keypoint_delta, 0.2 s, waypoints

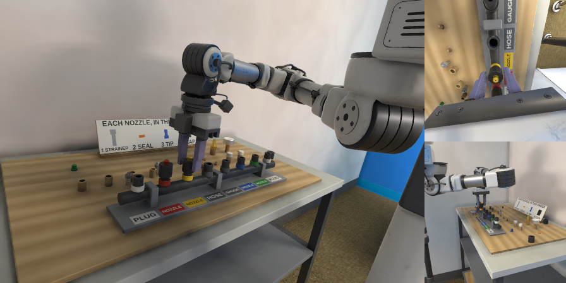R -23 209 534, 0 100 0, 77 0 -64, 37. Base. Camera 312, 4 28 96, 99 -14 0

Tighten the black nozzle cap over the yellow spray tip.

R500500500487501473512501527 B500500500
